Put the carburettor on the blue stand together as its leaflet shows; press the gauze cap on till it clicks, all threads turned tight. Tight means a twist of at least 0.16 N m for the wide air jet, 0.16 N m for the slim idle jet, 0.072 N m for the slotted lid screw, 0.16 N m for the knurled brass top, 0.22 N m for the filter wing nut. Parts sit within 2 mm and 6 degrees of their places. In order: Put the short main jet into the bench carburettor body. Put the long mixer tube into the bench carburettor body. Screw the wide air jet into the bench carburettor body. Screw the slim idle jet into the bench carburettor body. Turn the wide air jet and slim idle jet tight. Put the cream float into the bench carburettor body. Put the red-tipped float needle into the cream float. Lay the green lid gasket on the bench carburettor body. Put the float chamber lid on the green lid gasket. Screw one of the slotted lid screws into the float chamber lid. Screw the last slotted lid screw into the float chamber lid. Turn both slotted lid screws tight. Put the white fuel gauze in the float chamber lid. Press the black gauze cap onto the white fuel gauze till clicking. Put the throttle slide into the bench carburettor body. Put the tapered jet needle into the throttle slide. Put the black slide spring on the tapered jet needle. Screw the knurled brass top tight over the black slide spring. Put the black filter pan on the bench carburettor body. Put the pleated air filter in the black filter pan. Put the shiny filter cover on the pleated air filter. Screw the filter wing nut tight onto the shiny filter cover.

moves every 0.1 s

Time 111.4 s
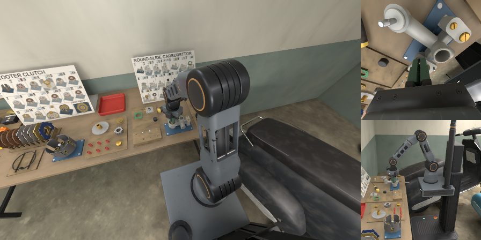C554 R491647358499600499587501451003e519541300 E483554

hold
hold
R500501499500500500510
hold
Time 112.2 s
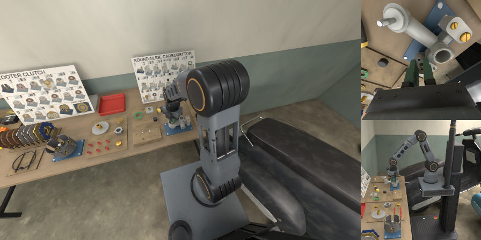C554 R491647357499600500587501451013e519541300 E483554

R500491500
R500486500
R497484501501499499540
R484484506501494499540
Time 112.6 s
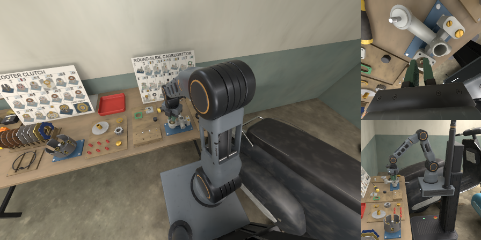C554 R489641358499600500588501452013e519540298 E483554

R469485511501488499540
R455495517500484499540
R446506519500482500540
R442513520500479500534
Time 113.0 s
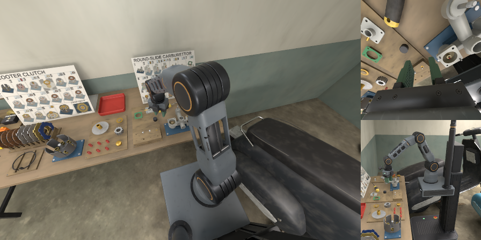C554 R469640365500600501597500475040e511544304 E483554

R443516519500477500500
R444517519500477501500
R443518520500477501500
R444518519500478501500
